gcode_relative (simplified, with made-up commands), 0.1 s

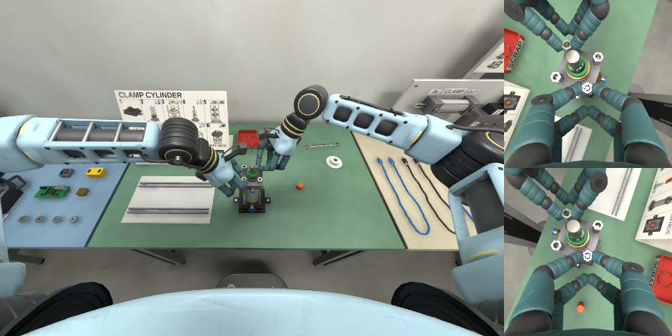R 444 -41 193, -14 42 -90, 94 34 1, 7, tips 18 -12 130, 19 11 130, -19 6 128, -19 -5 128. L 382 41 191, 14 -42 -89, -94 -33 0, 7, tips 19 11 129, 19 -13 131, -19 -5 127, -19 6 127. Base. Head 0 54. Camera 126 0 620, 58 0 -81, 0 -100 0

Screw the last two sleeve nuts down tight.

T1 G91 G1 X2.2 Y0.9 Z0.1 A-0.1 B0.1 C5.6 S9.5
T1 M100 (thumb) 0.0 -3.1 0.0
T1 M100 (index) 0.0 1.3 0.1
T1 M100 (middle) 0.0 1.2 0.1
T1 M100 (ring) 0.0 -3.2 0.2
T2 G91 G1 X-1.8 Y-0.4 Z0.2 A0.1 B0.0 C5.6 S9.3
T2 M100 (thumb) 0.0 2.2 -0.9
T2 M100 (index) 0.0 -3.2 0.0
T2 M100 (middle) 0.0 -3.2 0.1
T2 M100 (ring) 0.0 1.1 0.1
